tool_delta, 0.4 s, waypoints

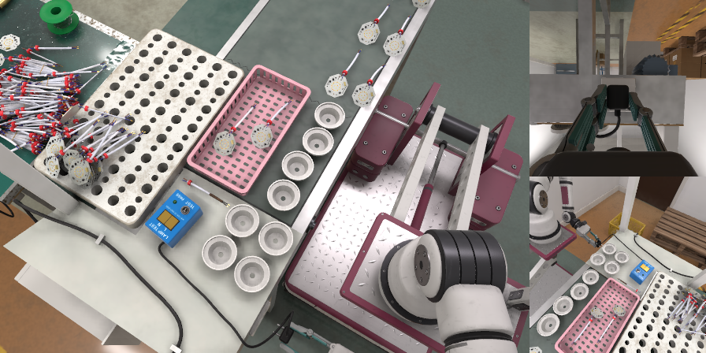R 60 1000 11, -81 31 49, -51 1 -86, 35. Camera 1660, 0 92 39, 100 0 0

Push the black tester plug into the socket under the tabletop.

R495501506500500500465
